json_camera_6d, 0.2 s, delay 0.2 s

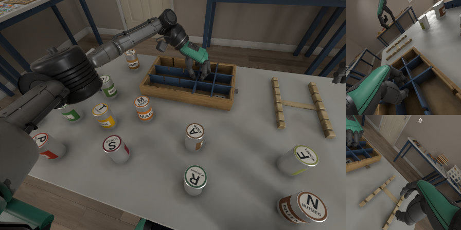R 425 -70 366, 7 60 80, 9 -80 59, 40, tips 15 19 124, 24 74 126, 6 75 125, -10 41 66, -21 39 59. L 97 -145 592, 14 63 76, -95 -14 29, 4, tips 16 -37 123, 26 -56 125, 6 -56 125, -10 -43 56, -22 -42 51. Base. Head 17 43. Camera 1245, -5 -61 -79
{"right": {"position": [0.425, -0.070, 0.366], "rotation": [-0.994, -0.030, 0.108, 0.089, -0.800, 0.594], "gripper": 0.040, "thumb": [0.015, 0.019, 0.124], "index": [0.024, 0.074, 0.126], "middle": [0.006, 0.075, 0.125], "ring": [-0.010, 0.041, 0.066], "little": [-0.021, 0.039, 0.059]}, "left": {"position": [0.097, -0.145, 0.592], "rotation": [-0.293, 0.762, -0.577, -0.946, -0.142, 0.293], "gripper": 0.004, "thumb": [0.016, -0.037, 0.123], "index": [0.026, -0.056, 0.125], "middle": [0.006, -0.056, 0.125], "ring": [-0.010, -0.043, 0.056], "little": [-0.022, -0.042, 0.051]}, "base": [0.000, 0.000, 0.000], "head": [0.298, 0.751]}

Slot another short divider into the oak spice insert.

{"right": {"position": [0.425, -0.070, 0.366], "rotation": [-0.994, -0.030, 0.109, 0.089, -0.800, 0.593], "gripper": 0.041, "thumb": [0.015, 0.020, 0.124], "index": [0.024, 0.074, 0.125], "middle": [0.006, 0.075, 0.125], "ring": [-0.010, 0.041, 0.066], "little": [-0.021, 0.039, 0.059]}, "left": {"position": [0.097, -0.149, 0.587], "rotation": [-0.294, 0.763, -0.576, -0.945, -0.142, 0.293], "gripper": 0.020, "thumb": [0.016, -0.029, 0.124], "index": [0.025, -0.064, 0.125], "middle": [0.006, -0.064, 0.125], "ring": [-0.010, -0.041, 0.064], "little": [-0.022, -0.040, 0.055]}, "base": [0.000, 0.000, 0.000], "head": [0.296, 0.748]}
